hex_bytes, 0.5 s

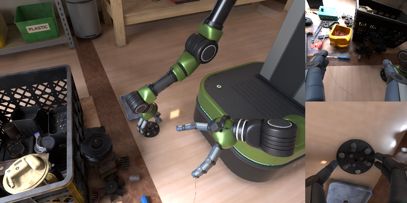R -20 804 637, 0 100 0, -71 0 -70, 88, tips 0 -53 146, 12 52 147, -12 52 147. L 106 520 324, -80 58 -12, -25 -15 96, 126, tips 0 75 145, 12 -74 147, -12 -74 147. Camera 831, 0 70 71, 100 1 0

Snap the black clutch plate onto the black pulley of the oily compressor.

8037FC86A8008008004C8800800800800800800800800800800800800800800800000800800800800800800800800800
